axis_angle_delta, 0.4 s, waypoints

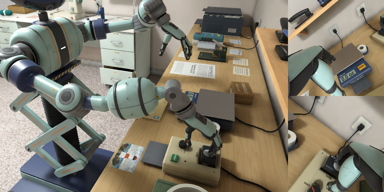R 794 -231 91, -1 -1 -100, 100 3 -1, 55, tips 15 12 124, 21 81 125, 4 81 125, -12 82 122. L 618 96 262, 0 0 -100, -100 0 0, 96, tips 15 12 123, 21 -106 124, 4 -106 125, -13 -107 122. Camera 799 -791 602, -29 80 -52, 94 34 0

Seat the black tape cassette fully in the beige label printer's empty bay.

right position: -0.3 0.0 -2.5; rotation: 0.32 0.82 0.47 0.1; gripper: 5.4; index: 0.0 0.0 0.0; middle: 0.0 0.0 0.0; ring: 0.0 0.0 0.0
left position: 0.0 0.0 0.0
